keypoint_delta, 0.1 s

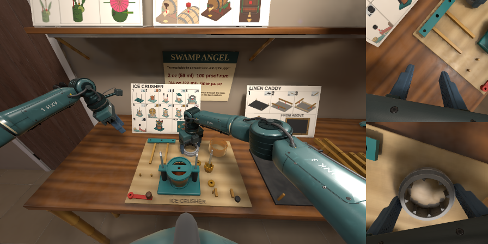R 40 524 464, -1 100 0, 88 1 47, 89. L -276 370 451, 31 94 15, 43 0 -90, 44. Base. Camera 554, 0 61 80, 100 0 0

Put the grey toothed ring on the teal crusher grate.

R500481500509501505491501495 B500500500
